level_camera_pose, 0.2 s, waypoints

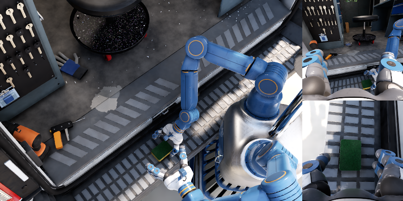R 97 1672 621, -47 82 -32, -64 -6 77, 93, tips 0 -59 116, 16 57 118, -15 57 117. L 79 1276 412, -52 7 85, 86 1 52, 115, tips 0 72 116, 15 -71 117, -15 -71 117. Camera 2252, 2 89 46, 100 -2 0
R524918405453582468436494577093t500500500i500500500m500500500 L520819353448507585586501552115t500500500i500500500m500500500

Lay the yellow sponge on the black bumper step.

R526907406453581465436496577095t500499500i500501500m500501500
